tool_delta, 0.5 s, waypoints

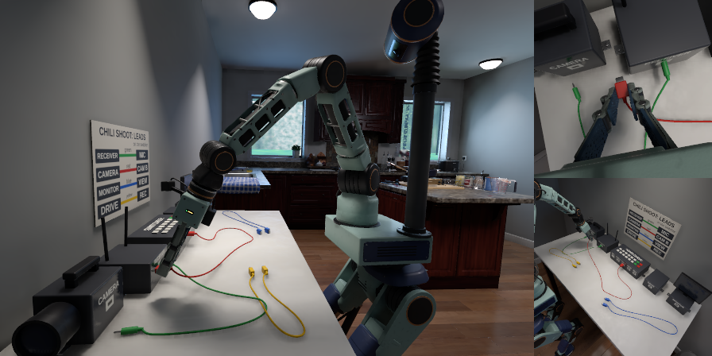R -230 267 598, -42 91 -2, -7 -2 100, 20. Base. Camera 352, 0 10 100, 100 -2 0

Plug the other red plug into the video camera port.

R503440518500500500492
